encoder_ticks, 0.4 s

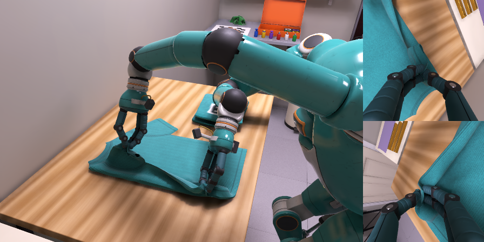R joints 88 20 -57 111 45 -70 172, 409 218 42, 20 69 -69, 34 -71 -62, 1, tips 0 -12 146, 12 5 147, -12 6 147. L joints 142 28 -124 59 -68 85 93, 646 131 87, 9 47 -88, 70 60 40, 0, tips 0 6 147, 12 -5 147, -12 -6 147. Torso joints 336. Base. Camera 403 811 572, 12 -86 -50, -99 -15 2
3049,2273,1404,3306,2565,1256,4000,1,0,-12,146,12,5,147,-12,6,147,3660,2368,632,2714,1271,3010,3103,0,0,6,147,12,-5,147,-12,-6,147,336,0,0,2048

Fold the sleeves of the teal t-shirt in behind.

3049,2275,1403,3307,2565,1257,4002,0,0,4,139,12,-7,142,-12,-5,142,3664,2378,633,2720,1271,3009,3100,0,0,-25,126,12,19,134,-12,19,134,336,0,0,2048
